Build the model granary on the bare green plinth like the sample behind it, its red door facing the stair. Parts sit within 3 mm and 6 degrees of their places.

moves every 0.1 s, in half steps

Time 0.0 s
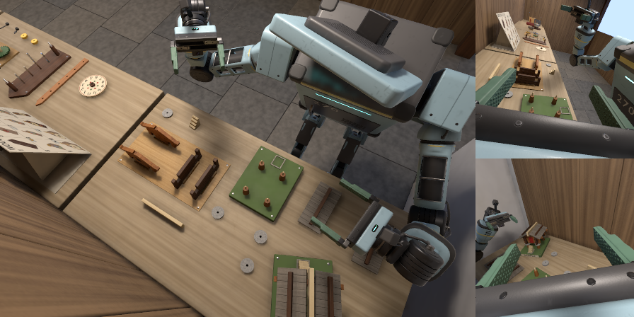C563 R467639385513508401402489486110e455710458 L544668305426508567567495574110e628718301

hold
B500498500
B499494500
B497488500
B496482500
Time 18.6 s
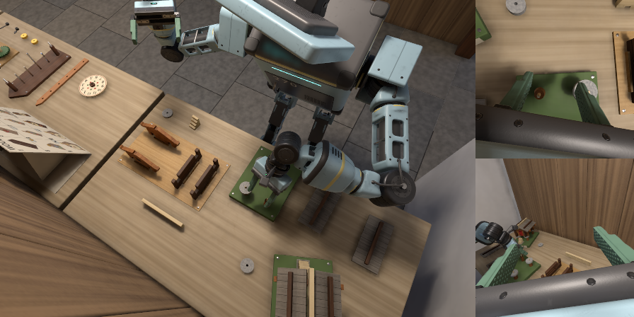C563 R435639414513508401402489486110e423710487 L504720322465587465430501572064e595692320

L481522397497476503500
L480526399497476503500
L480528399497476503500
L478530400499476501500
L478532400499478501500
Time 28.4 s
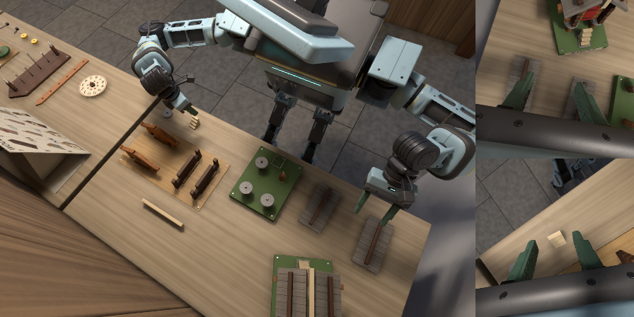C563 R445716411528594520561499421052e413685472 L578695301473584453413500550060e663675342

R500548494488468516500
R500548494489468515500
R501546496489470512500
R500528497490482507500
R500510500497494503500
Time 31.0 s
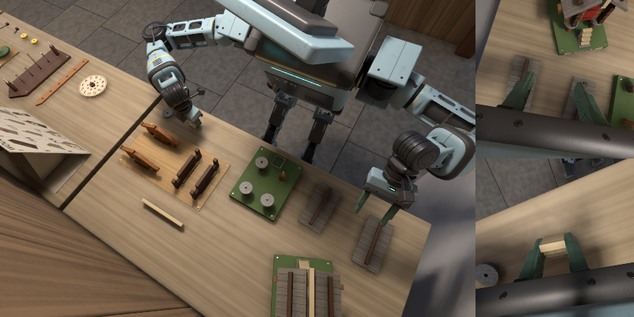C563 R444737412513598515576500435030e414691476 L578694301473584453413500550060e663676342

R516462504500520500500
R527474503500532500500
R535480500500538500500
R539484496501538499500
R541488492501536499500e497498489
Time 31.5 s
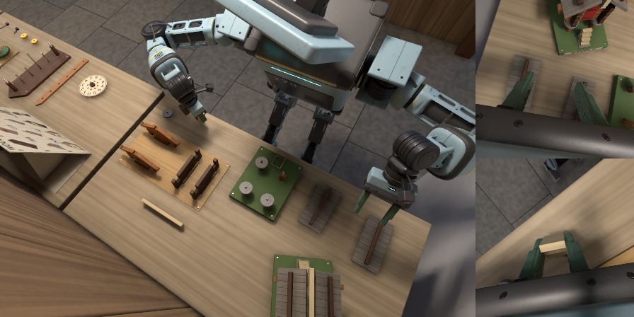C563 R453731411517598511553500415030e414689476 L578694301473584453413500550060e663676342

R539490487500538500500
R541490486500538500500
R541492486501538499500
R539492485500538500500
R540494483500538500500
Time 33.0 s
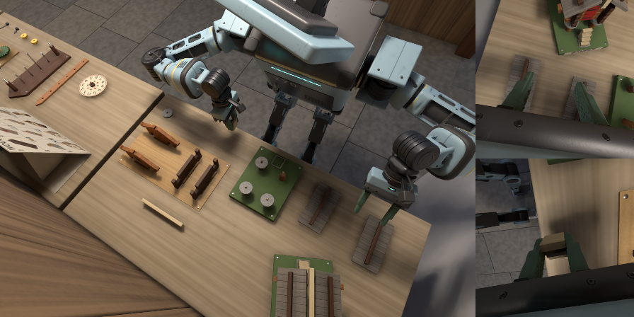C563 R484726397518598490451500413030e416696448 L578695301473584453413500550060e663676342

R535498478501538499500
R535498478500538500500
R536498479500538500500
R536498479500538500500
R535500478500538500500
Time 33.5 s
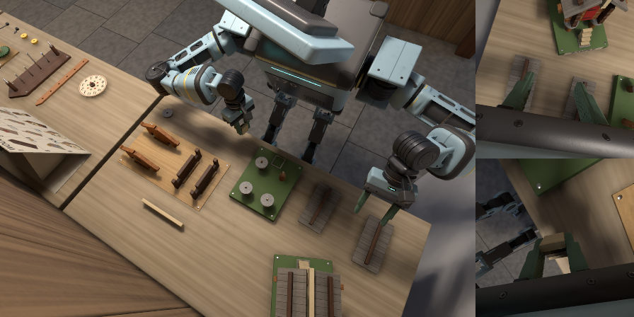C563 R494726391514598484424500435030e421699433 L578694301473584453413500550060e663676342

R535500478500538500500e524490445
R535500478500538500500e521476446
R533500476500538500500e525480447
R533500476501538499500e528476447
R533500476501536499500e528476450
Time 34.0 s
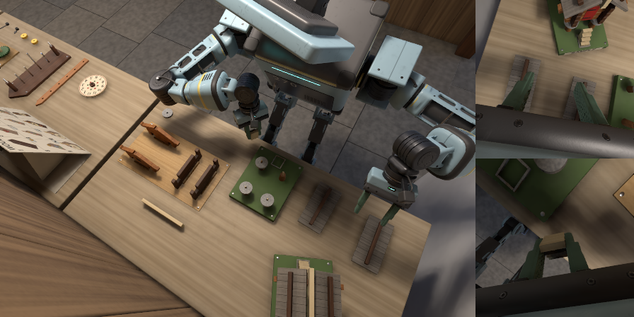C563 R503726385507598481406500466030e428694418 L578695301473584453413500550060e663675342

R533500473500536500500e531476449
R533502473500538500500e532468451
R533502473500538500500e534474452
R532502472500538500500e537474455
R532504472500538500500e537470458
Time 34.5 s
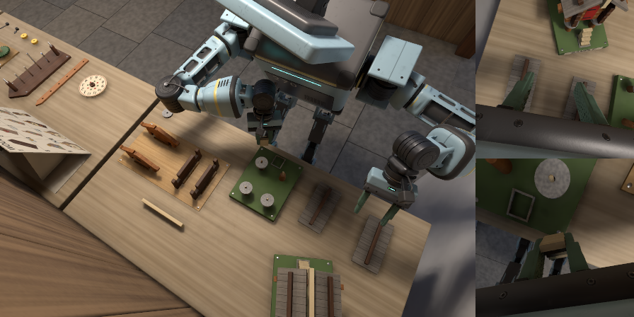C563 R512726377500598479400500500030e437687405 L578694301473584453413500550060e663676342

R530504471500538500500e540478460
R530506468500538500500e540496463
R529506466500538500500e540486466
R527508465500536500500e537472469
R524508462500536500500e537482472
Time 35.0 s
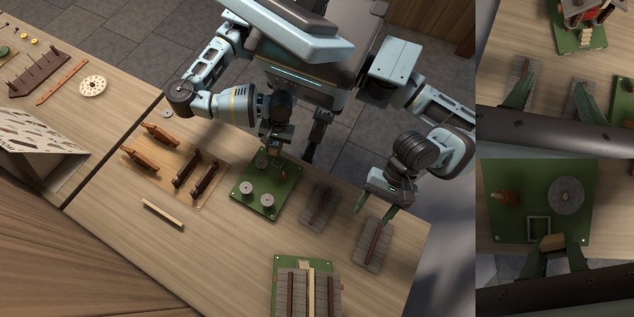C563 R519728368493598480406500535030e447681395 L578694301473584453413500550060e663675342

R517512461500536500500e535500478
R511512461500534500500
R506508476500522500500
R503504491
hold
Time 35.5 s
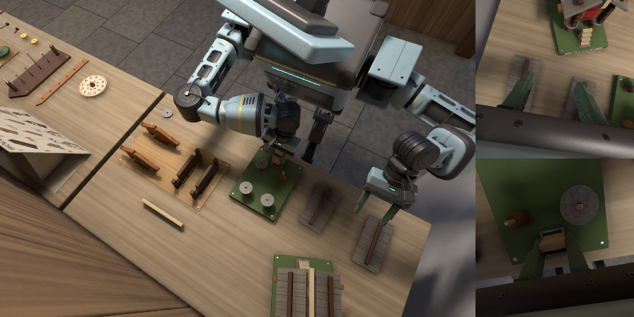C563 R522730361489598482415500553030e454682391 L578694301473584453413500550060e663675342

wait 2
R501502499
R504506496499500501500
R504510496
R503510497
R500510500
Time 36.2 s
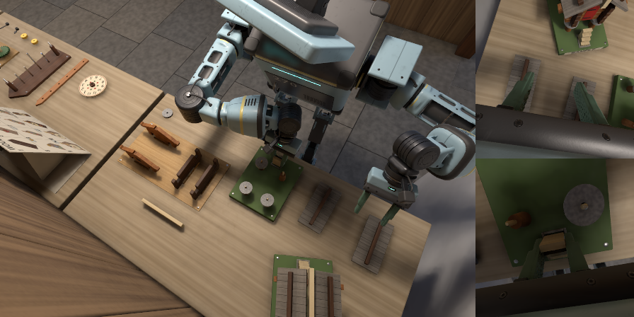C563 R522732361488598481415500553030e455683391 L578694301473584453413500550060e663675342

R500512500501500501500
R500512500
R500510500
hold
hold
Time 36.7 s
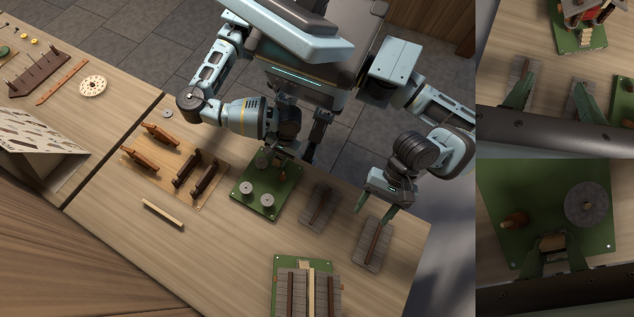C563 R522734361487598482415499553030e455684391 L578694301473584453413500550060e663675342

R500502500500500500516
hold
hold
hold
hold
hold
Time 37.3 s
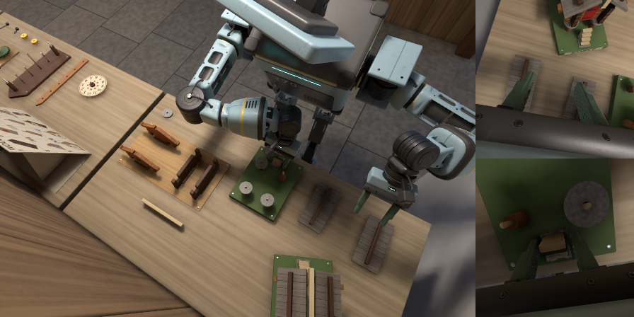C563 R522735361487598482415499553046e455684391 L578694301473584453413500550060e663675342

R502468504
R502434507500502500500e503444494
R489418506499508501500e494414500
R470420505499516504518e488400510
R438440513500526506500e463422528
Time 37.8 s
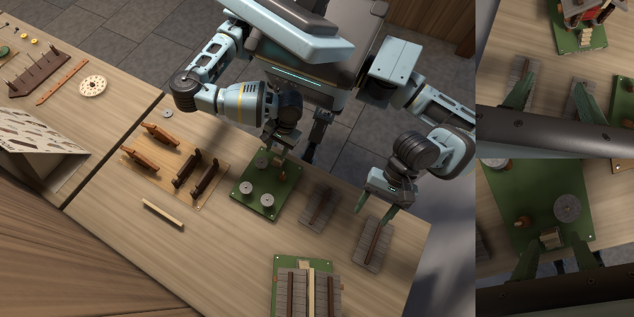C563 R518717362484597482420498560052e454668391 L578695301473584453413500550060e663675342

R410466523499532507500e439456544
R396484532499534507500e430458558
R395496536499534507500e431466562
R399502540499534507500e434484564
R400506543499534507500e439500566
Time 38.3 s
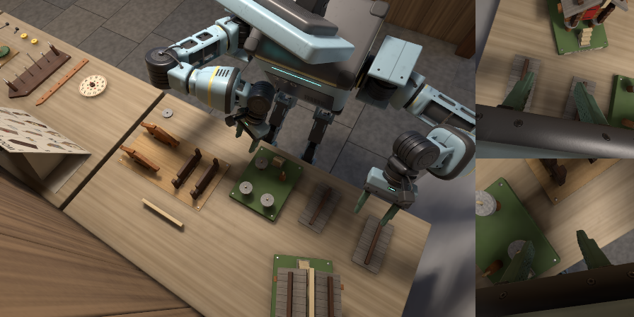C563 R491714372474596487443496582064e436659406 L578695301473584453413500550060e663676342

R400508543497534509500e440502570
R400512546497534509500
R403514549499534507500
R404516550499534507500
R404516550499534507500
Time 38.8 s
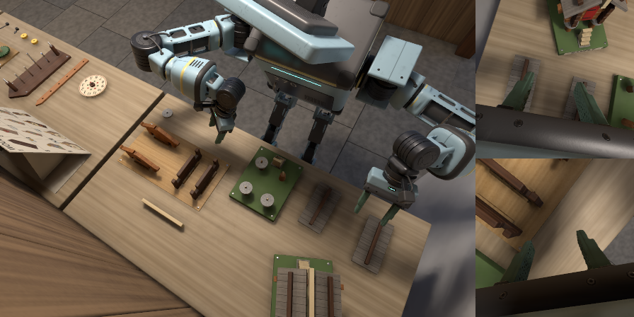C563 R464718385465594495473495596064e421661428 L578694301473584453413500550060e663676342

R406516551499534507500e463512589
R407518553497534509500e470510590
R408520554497534509500
R411522557499534507500
R413524558499532507500
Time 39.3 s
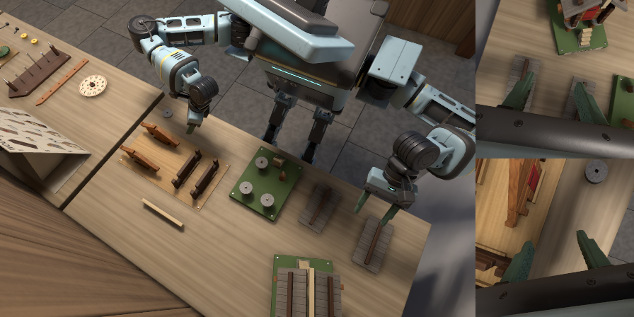C563 R439723400459591505505496600064e413666453 L578694301473584453413500550060e663675342

R416524561499532507500
R417526565499532507500
R422528569499530507500
R427530572499528507500
R444526568497526506500
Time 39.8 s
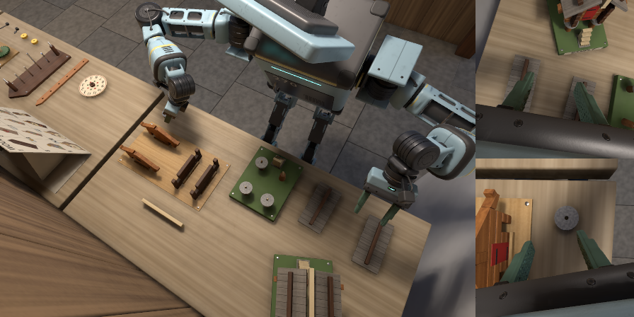C563 R418731419457589516533499595064e413673478 L578694301473584453413500550060e663675342

R462522558497520506500
R483512533499510504500
R495506511
hold
hold
hold
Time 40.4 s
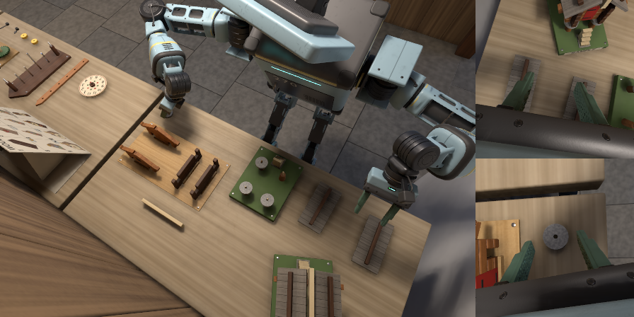C563 R415734425456588518539500592064e415675487 L578694301473584453413500550060e663675342

hold
R493512502
R487524505501502499500
R487528505
R490526505
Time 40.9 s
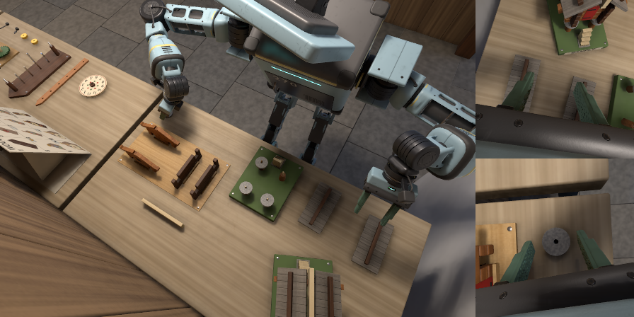C563 R413738426457588519540499592064e415676488 L578694301473584453413500550060e663675342

R493520504
R494514503
R497508500
hold
hold
R500500500500500500470
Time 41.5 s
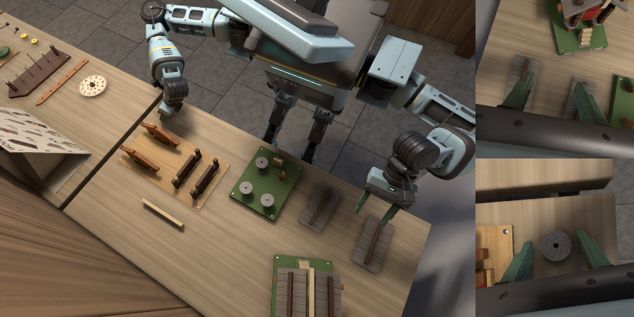C563 R412741426457588519540499592064e415676488 L578694301473584453413500550060e663675342

hold
hold
hold
hold
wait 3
R500476494500496500500
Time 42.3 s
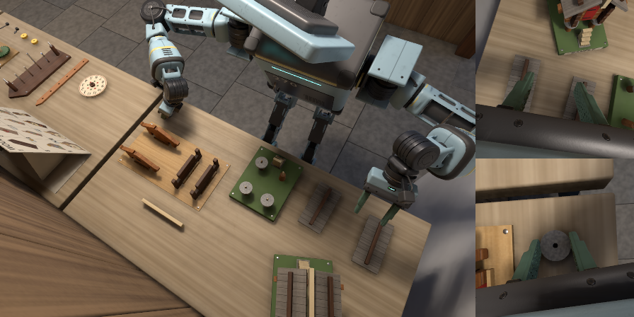C563 R412741426457588519540499592042e415676488 L578694301473584453413500550060e663675342

R502454486500490500500
R520448464500480500500e491482478
R539450441500470500500
R554454427500464500500
R565460427500464500500
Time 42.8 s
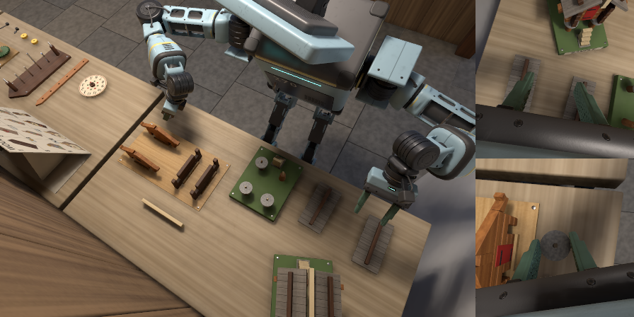C563 R419728414454588509519500598042e413672479 L578694301473584453413500550060e663676342

R573464428500464500500
R575466428499464499500e496470411
R576468431499466499500e503468409
R577470432500466500500e507472405
R580472432500464500500e514476406
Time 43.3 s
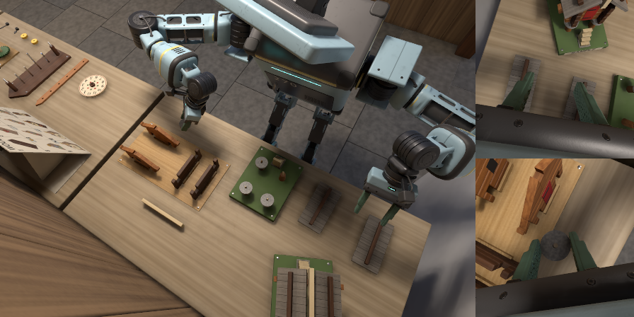C563 R439719395453588494487500599042e413665455 L578694301473584453413500550060e663676342

R581474434500462500500e520474409
R583476435499464499500e527472413
R584478436500464497500
R586480435500464500500
R587480436500464500500
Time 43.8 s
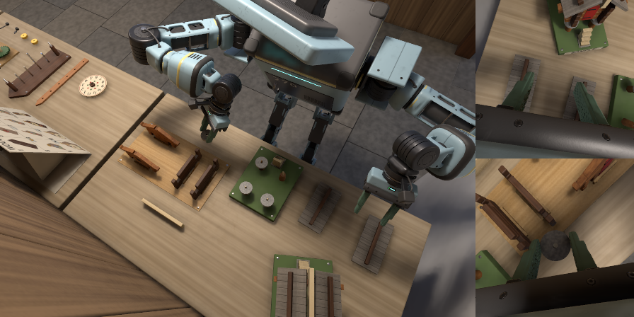C563 R462712377458588479454499589042e420658430 L578694301473584453413500550060e663676342

R588484438499462499500e546480425
R589486440499462499500
R590488442499464499500
R593492442500464500500
R594496443500464500500
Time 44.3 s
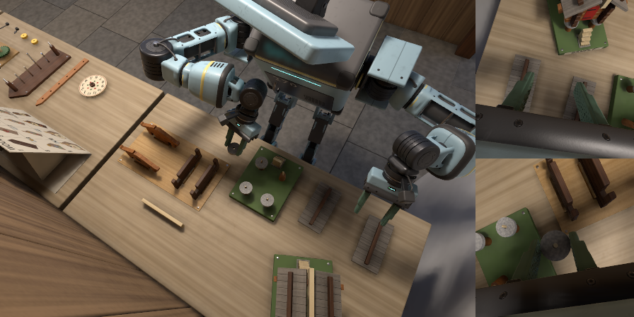C563 R486709361467588466427499568042e434655410 L578694301473584453413500550060e663676342

R596500447499464499500e560498441
R596506453499466499500e560496447
R596510456499466499500
R599522461499466499500
R594532470500468497500
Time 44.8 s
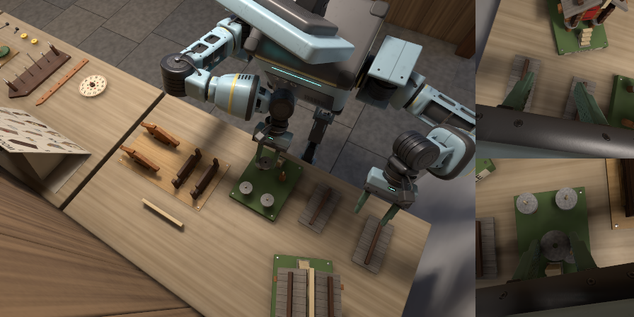C563 R513711348480588457409499541042e451656395 L578694301473584453413500550060e663676342

R580540485500472500500
R559540495500478500500
R533526500
hold
hold
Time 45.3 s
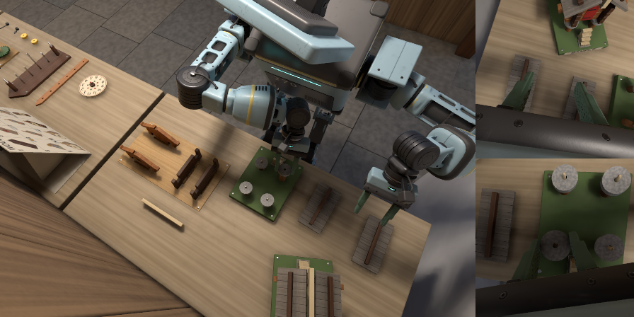C563 R526719345487588455404499526042e459661389 L578694301473584453413500550060e663676342

hold
hold
R497504497497500500500
R494508497
R496510499499500501500
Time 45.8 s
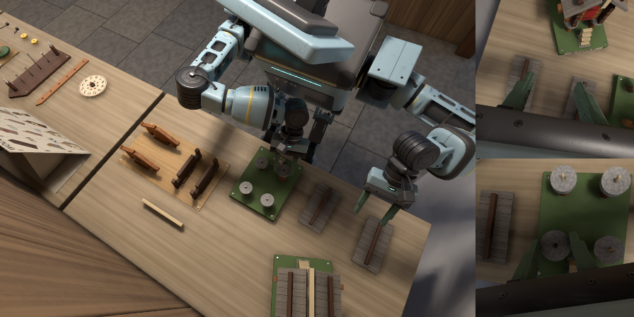C563 R525720345487588454404499526042e459662389 L578694301473584453413500550060e663676342

R499510499
R500512500
R500512500
R500512500
R500512500
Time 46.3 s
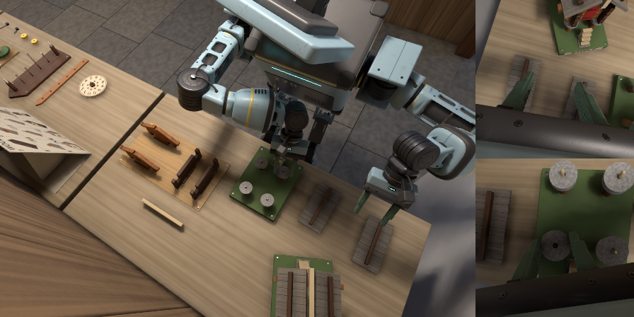C563 R525723345486588454404499526042e459664389 L578694301473584453413500550060e663676342

R500512500
R500512500
R500510500
R500510500
R500510500e500496500
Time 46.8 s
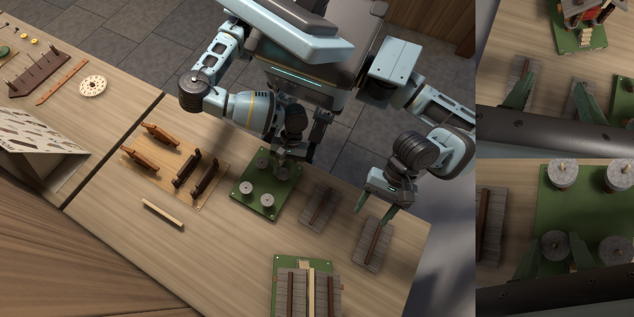C563 R525726345486588454404499526042e459665389 L578694301473584453413500550060e663676342

Re500496500
hold
L500500500
hold
R500500500
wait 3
R500500500500500500518
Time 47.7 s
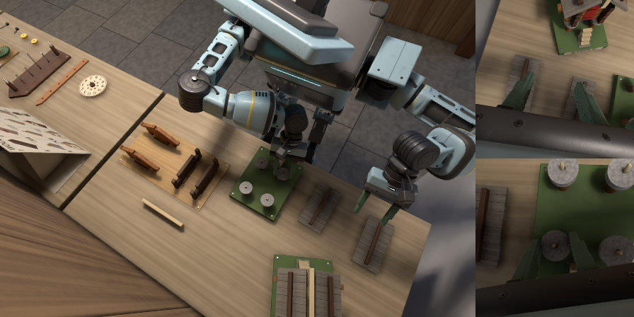C563 R525726345486588454404499526042e459665389 L578694301473584453413500550060e663676342

hold
hold
hold
hold
hold
R502470510
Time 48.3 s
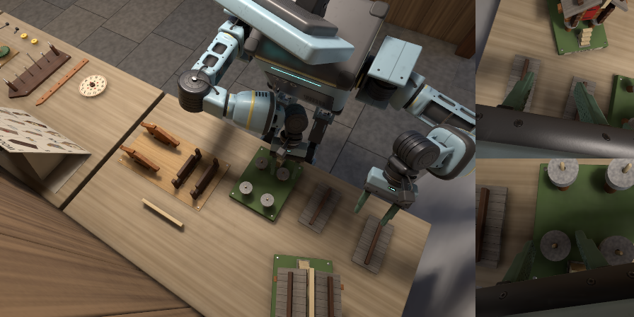C563 R525726345486588454404499526060e459665389 L578694301473584453413500550060e663676342

R499442518
R468438522500504500500
R431450521500508500478
R406466516500510500500e423476554
R393482512500512500500
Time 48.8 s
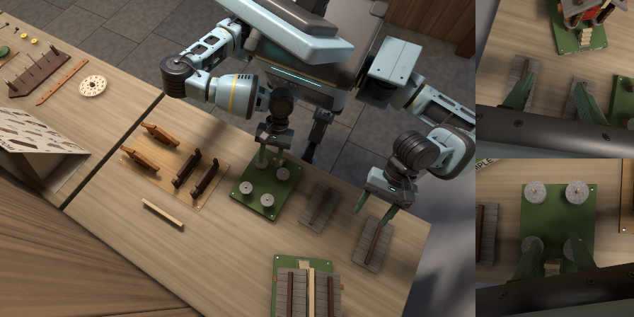C563 R510712351484587454405499532038e448657397 L578694301473584453413500550060e663676342

R391494511500512500500
R393498512500510500500
R391500511500510500500
R393502509500510500500e436508577
R393506509500510500500e442508580
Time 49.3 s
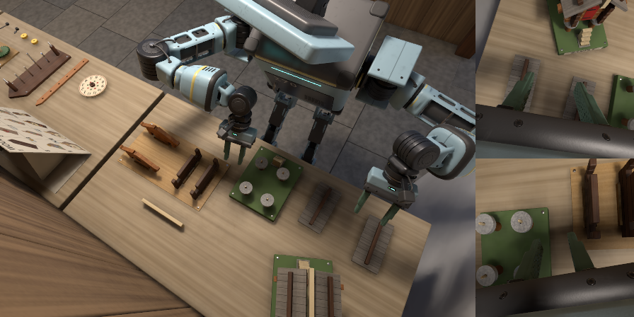C563 R481712354480587456409500541038e428659416 L578694301473584453413500550060e663676342

R391506508500510500500e449512581
R390510509500512500500e457514578
R393512509500512500500
R394516508500510500500
R396520506500510500500
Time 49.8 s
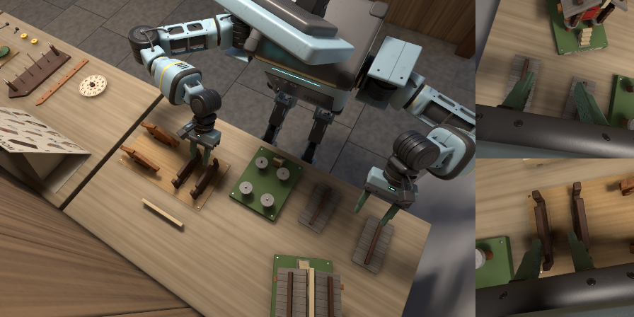C563 R451715356477588458413501550038e416664437 L578694301473584453413500550060e663676342

R411526504499508501500
R432524502499506501500e490514534
R463516501500504500500e495502520
hold
hold
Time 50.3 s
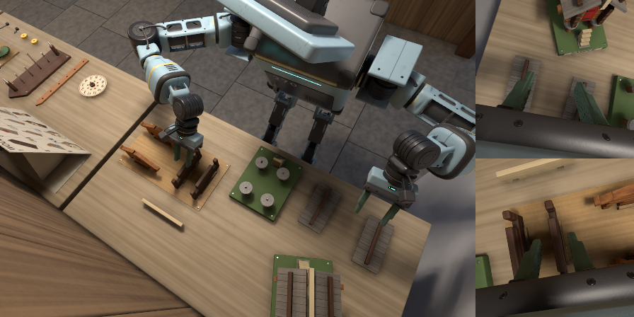C563 R439719357475587458415501553038e414666446 L578694301473584453413500550060e663675342

R501504501
R500502500
R500508497501500501500
R498520496502502504500
R498536493
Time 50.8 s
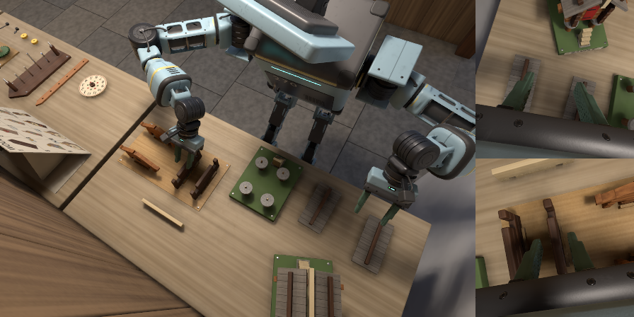C563 R439723356473587459416499554038e414667444 L578694301473584453413500550060e663675342

R497546494500500500500
R496540496
R499526499
R501512499
hold
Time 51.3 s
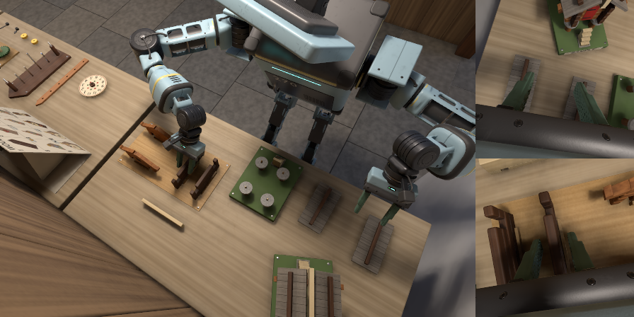C563 R439730356473587459416499554038e414672443 L578694301473584453413500550060e663675342

hold
R499500499500500500469
hold
R500500500
hold
hold
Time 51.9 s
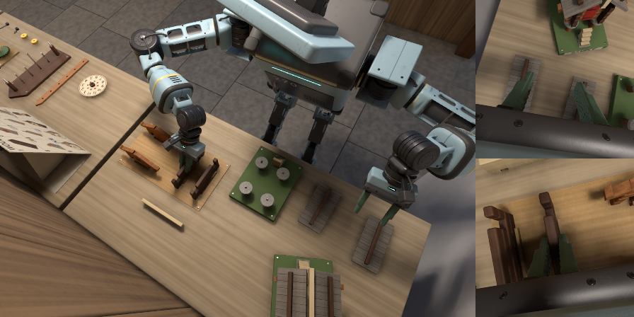C563 R438730355473587459416499553014e414672443 L578694301473584453413500550060e663675342

hold
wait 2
R500470500
R504442498
R527422495e505456489
R553420490
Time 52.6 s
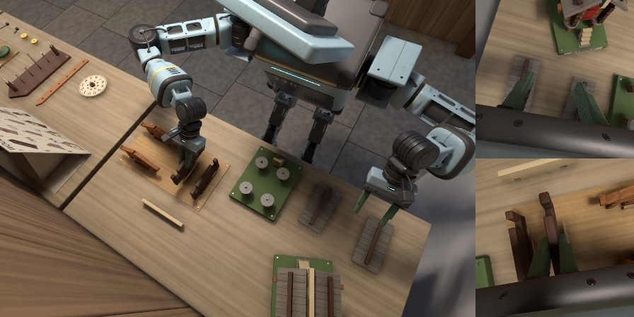C563 R442718355473587459416499554014e415667442 L578695301473584453413500550060e663676342

R579432483
R594452481
R603470481
R607478479e545470419
R610486479
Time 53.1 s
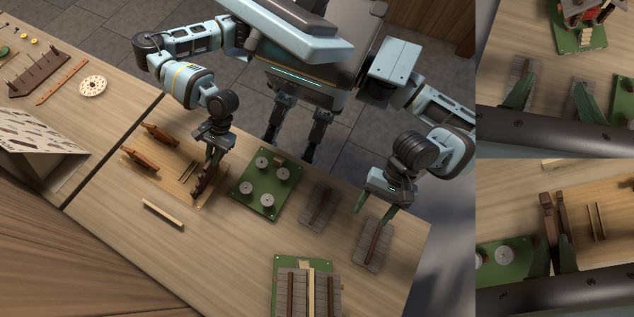C563 R469707349473587459416499554014e423658424 L578694301473584453413500550060e663676342

R610492479
R608502478500500497500
R607508479e567494426
R590516483e566500436
R570520486e554502451
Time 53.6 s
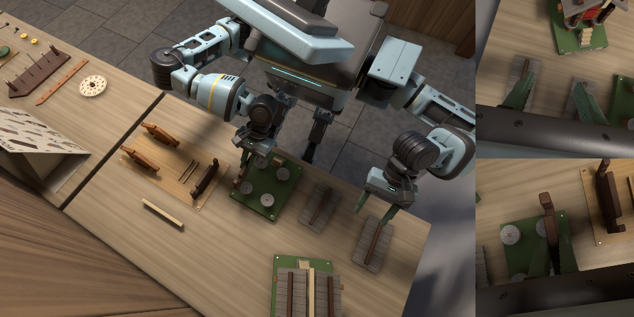C563 R496709344474587459416500554014e441656403 L578695301473584453413500550060e663676342

R539516493e530504474
hold
hold
hold
hold
